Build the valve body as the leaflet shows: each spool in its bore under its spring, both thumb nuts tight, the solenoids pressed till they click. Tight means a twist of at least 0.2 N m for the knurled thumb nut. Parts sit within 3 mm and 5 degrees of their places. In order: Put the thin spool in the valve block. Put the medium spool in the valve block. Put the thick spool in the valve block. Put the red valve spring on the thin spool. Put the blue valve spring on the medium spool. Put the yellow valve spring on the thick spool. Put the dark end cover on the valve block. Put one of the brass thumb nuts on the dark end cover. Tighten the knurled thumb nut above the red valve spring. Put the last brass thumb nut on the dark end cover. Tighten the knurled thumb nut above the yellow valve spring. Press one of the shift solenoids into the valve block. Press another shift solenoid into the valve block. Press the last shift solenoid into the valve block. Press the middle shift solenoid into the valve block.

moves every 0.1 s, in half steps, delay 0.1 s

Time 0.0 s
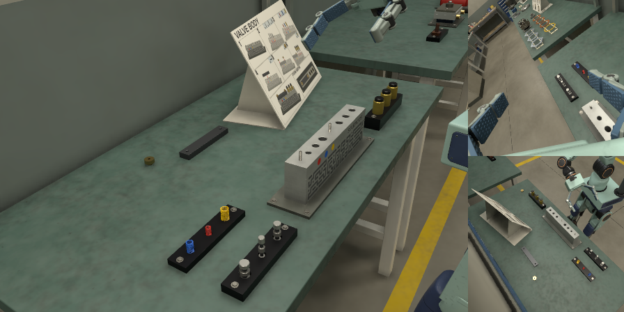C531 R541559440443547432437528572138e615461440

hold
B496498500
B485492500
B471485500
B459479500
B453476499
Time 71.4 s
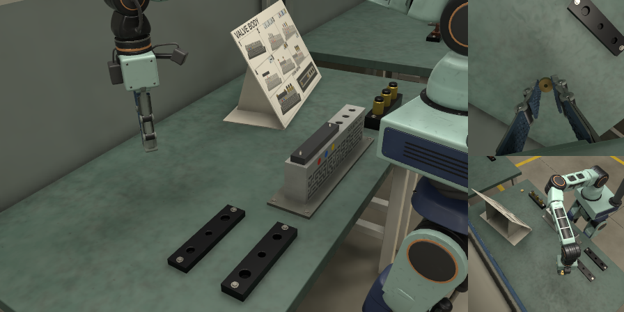C531 R449603447498600500533501406022e528525487

B493493500
B488488500
B483482500
B478478500
B474474499
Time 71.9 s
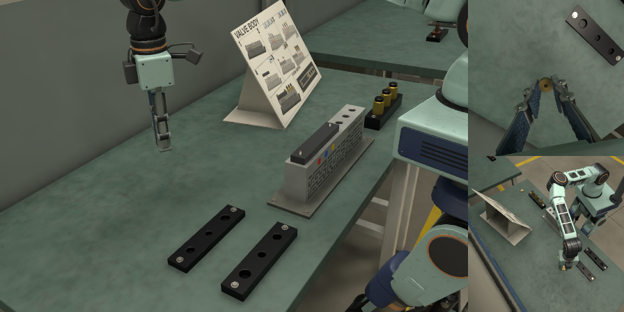C531 R456604447499600500533501406022e535525486

B472471499
B469468500
B467466500
B466465500
B465465500
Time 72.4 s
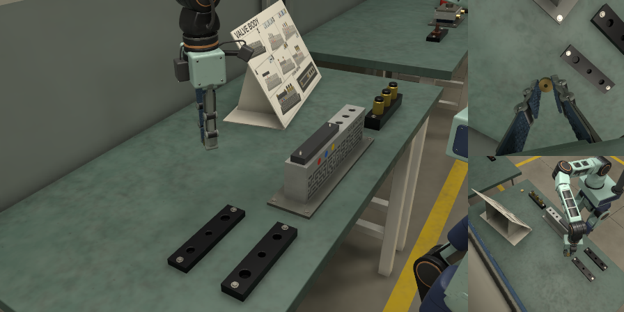C531 R483603446498600500533501406022e558525486

B465465499
B466465499
B468467500
B470469500
B473472500
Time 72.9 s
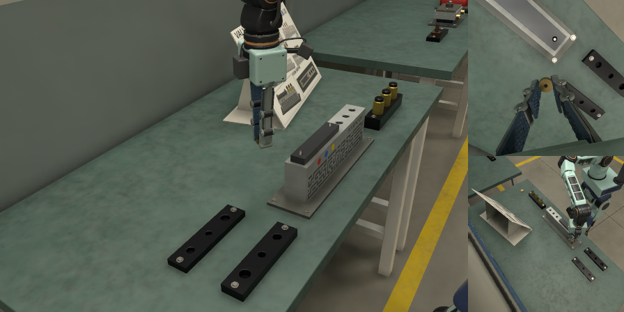C531 R509603446498600500533501406022e586525485

B477476500
B481480500
B485485499
B490490499
B495495500
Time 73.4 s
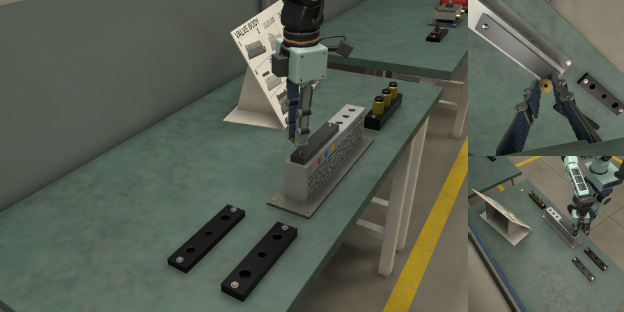C531 R525603445498600500533501406022e603525484

hold
hold
hold
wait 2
R501504496
R500508494
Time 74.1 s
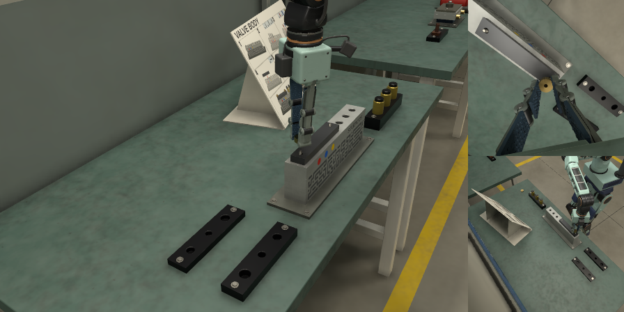C531 R526603445498600500533501406022e605525484

R501508492499500497500
R500508494
R499510496
R499510496
R499510496
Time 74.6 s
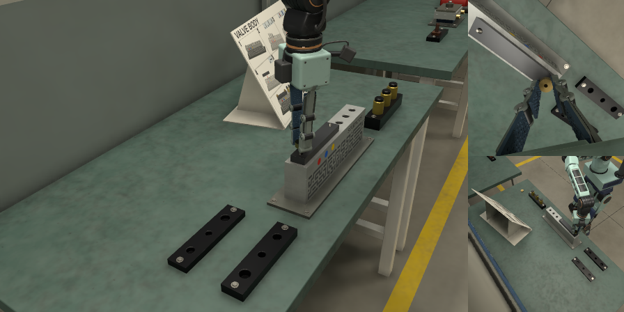C531 R526606444500600500533500406022e604526483

R501510498500498500500
R503512499
R500500500500500500500
hold
hold
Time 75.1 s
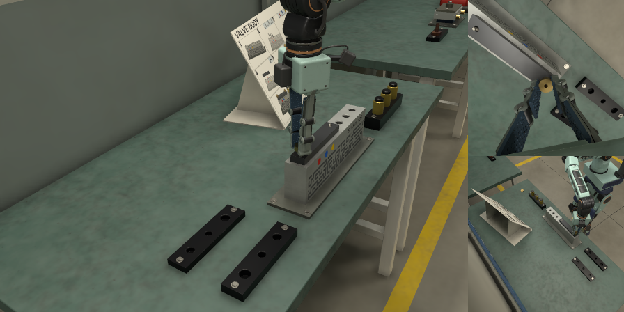C531 R526607443499600500534500406022e603527483

hold
hold
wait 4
R500500500498546499500
R500498500497592501500
R500498500499608502500
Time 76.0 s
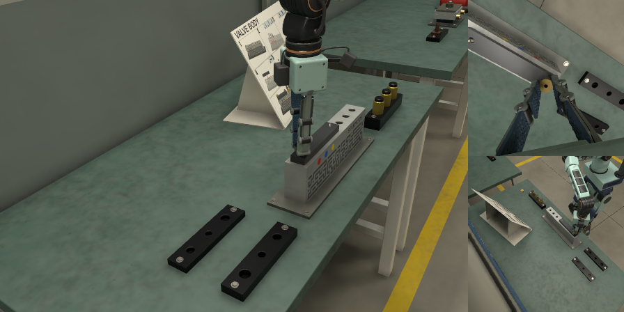C531 R526607443499600500510500401022e603526483

R500498500499610502500
R500498500499608502500
R500498500499608502500
R500498500499608502500
R500498500499610502500
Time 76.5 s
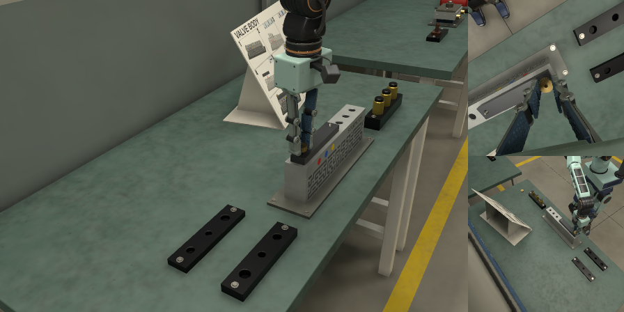C531 R526607443500600500419499441022e604521480

R500498500499610502500
R499498502499610502500
R499498502499610502500
R497496501501608503500
R497496501501610503500
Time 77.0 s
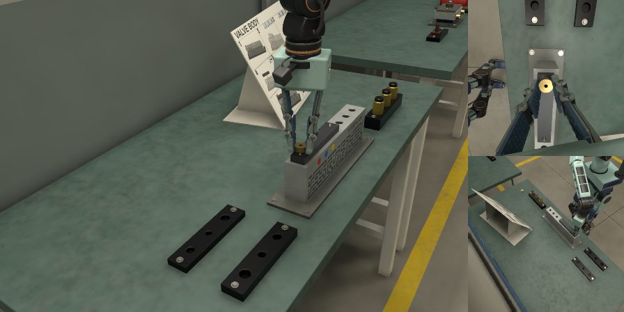C531 R526608443500600499405500530022e604515477

R497496501501610503500
R497496501501610503500
R497496501501608503500
R497496501501608503500
R497496503501608503500
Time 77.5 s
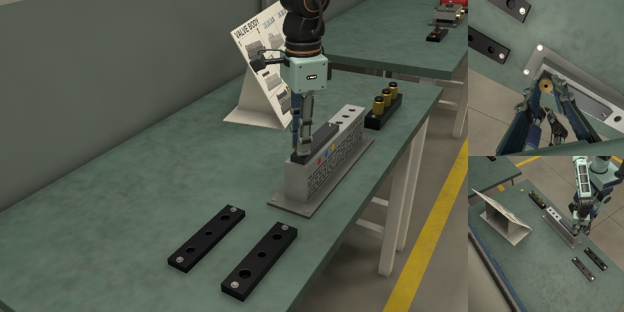C531 R526608443500600499489501599022e604509472

R497494503501610503500
R497494503501610503500
R497494503502610501500
R497494503502610501500
R497494503501610503500
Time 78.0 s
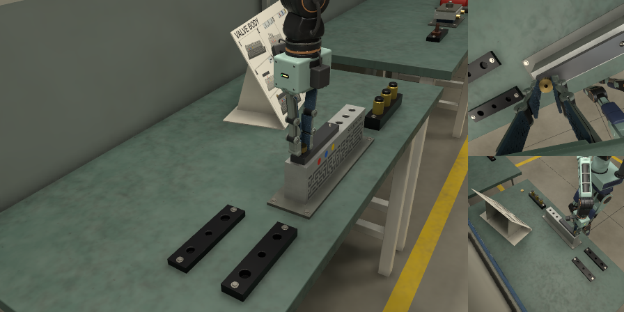C531 R526608443500600499581500559022e604504466

R497494503501608503500e501488484
R497494503502608501500e501496496
R497494503500610500500e500498500
R497492503499610502500
R497492503501610503500
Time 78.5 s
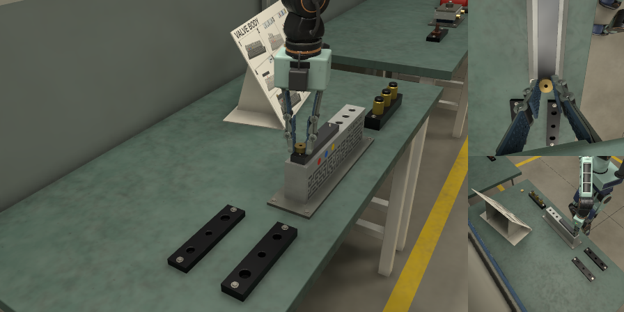C531 R526608443500600499595499470022e604502462

R497492503499610502500
R495492502499600502500
R495492502502562501500
hold
hold
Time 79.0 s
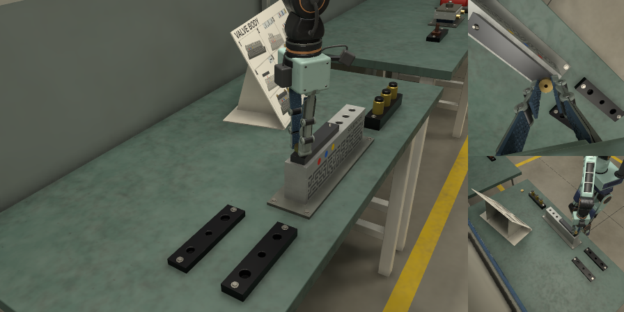C531 R526609443500600499535499406022e604499456

R497492503499500502500
hold
hold
R497492503501454503515
R497492501501410503500
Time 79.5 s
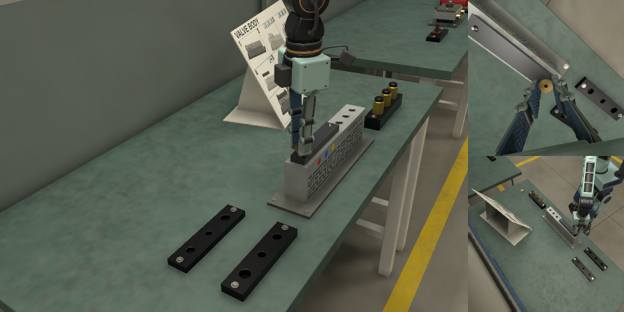C531 R526609443500600499538499408022e604499456

R497492501499396502500
R500496500500396500500
R500502500500394500500
R500502500500396500500
R502502501500398500500
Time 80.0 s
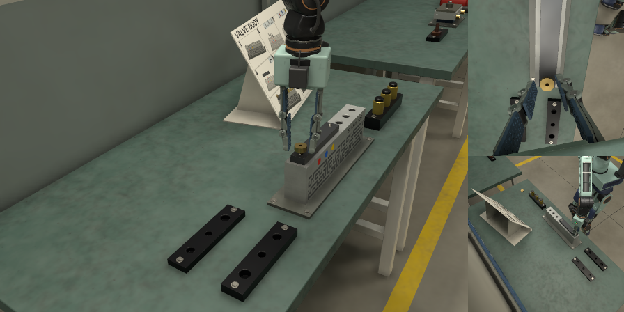C531 R526607443499600498598500481037e604502464

R500502500500398500500
R500500500500396500500
R500500500500394500500
R500500500500396500500
R500502500500398500500
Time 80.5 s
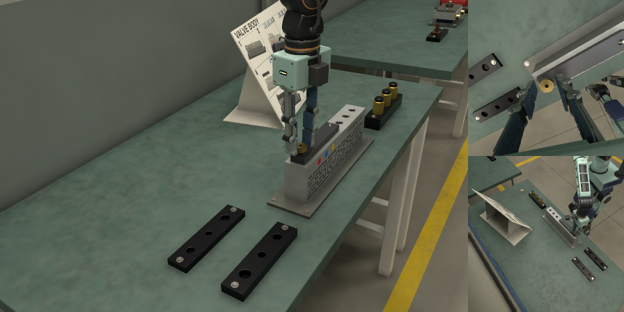C531 R526607443500600498569501572037e604508470

R500502500500398500500
R503502499500396500500
R500500500500398500500
R500500500500398500500
R500500500498396499500
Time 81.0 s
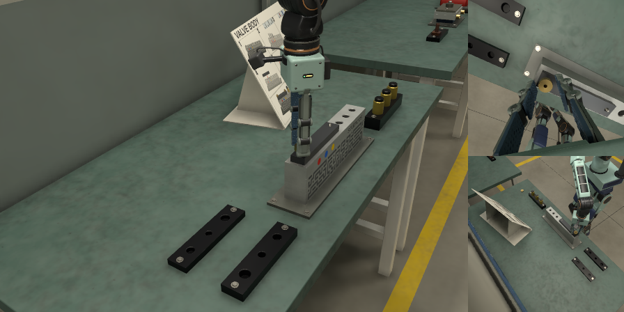C531 R526607443501600499478501598037e603513475

R500500500498398499500
R499500502500396500500
R500500500499394502500
R501500498500398500500
R500500500500398500500
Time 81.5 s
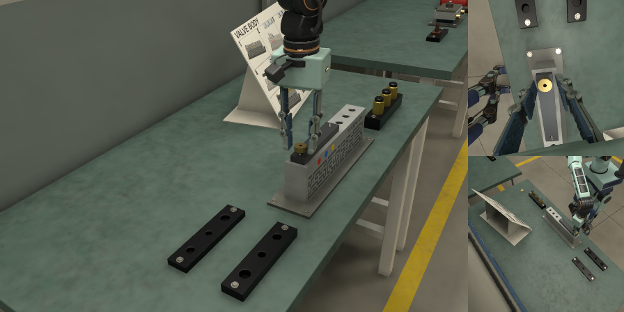C531 R526607444501600499406501535037e603519479

R498500499500396500500
R501502503500396500500
R502502501498396499500
R500500500498398499500
R500500500500396500500e500522511
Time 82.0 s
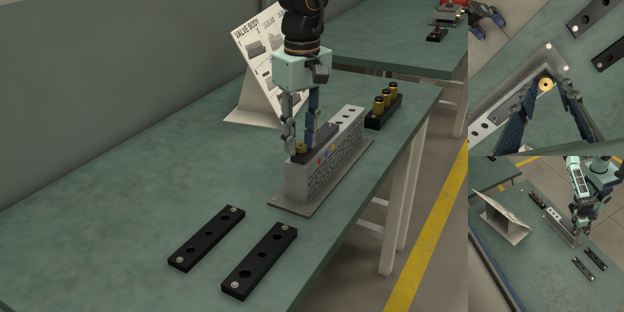C531 R526607444500600499419500441037e603523481

R500500500500396500500
R500500500500396500500
R498500499500396500500
R501500498500396500500
R500500500500412500480
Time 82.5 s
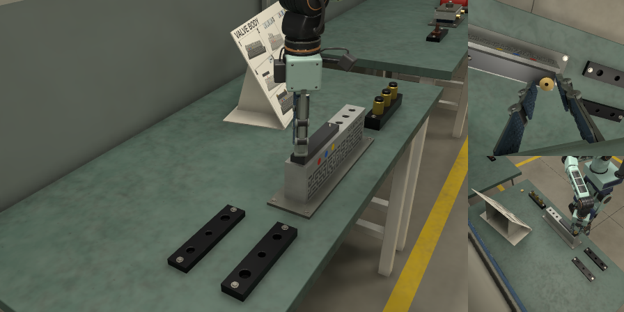C531 R526607444499600500505500400037e603528483

R500500500500486500500
R500500500500566500500
R499500502500602500500e499490496
R499498502500610500500
R497498501502612501500
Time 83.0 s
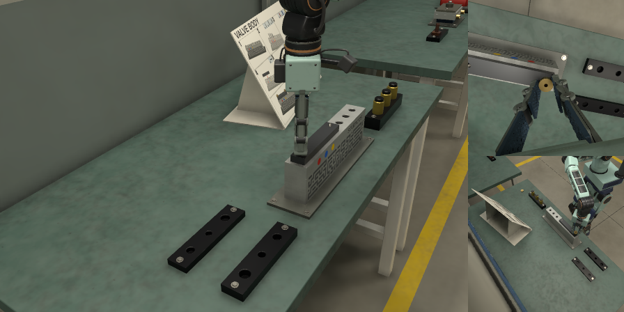C531 R526607443500600499488499401024e603528483

R497498501502612501500
R497498501500612500490
R499498502501612498500
R497498501503610499500e498486489
R497498501503612499500
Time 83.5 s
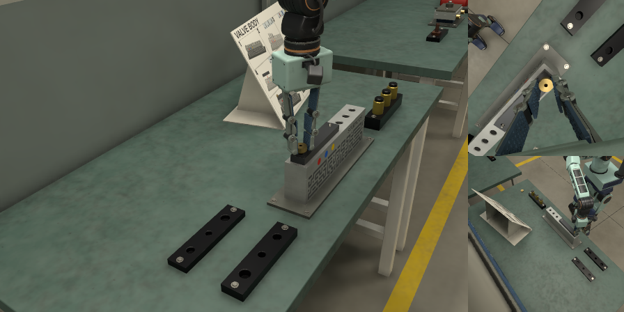C531 R526607443501600499404500471024e603523481

R497498501503610499500
R497498501502610501500
R497498501502612501500
R497498501500612500500
R497496501500610500500
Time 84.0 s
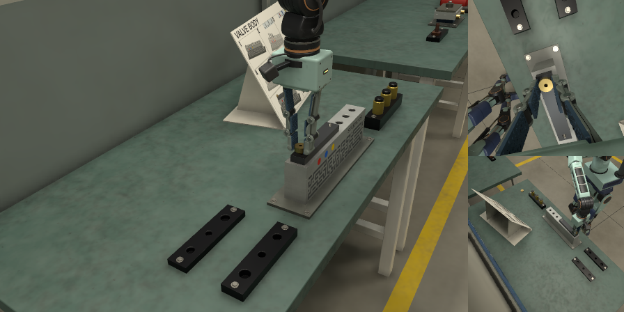C531 R526607443501600499427502568024e603518478

R497496501501612498500
R497496501500610500500
R497496501502610501500
R497496501502612501500
R497496501500612500500
